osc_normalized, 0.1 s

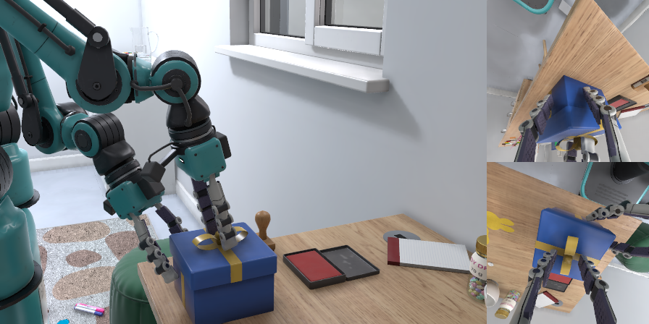R 386 -238 126, 24 3 -97, -12 99 0, 46. L 332 -182 53, 40 -41 -82, 71 71 0, 62. Camera 152 -941 473, 35 89 -30, 93 -37 -1

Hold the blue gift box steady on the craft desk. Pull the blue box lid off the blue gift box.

[-0.001, -0.002, -0.002, 0.000, 0.000, 0.000, 0.85, 0.000, 0.000, 0.000, 0.000, 0.000, 0.000, -0.07]
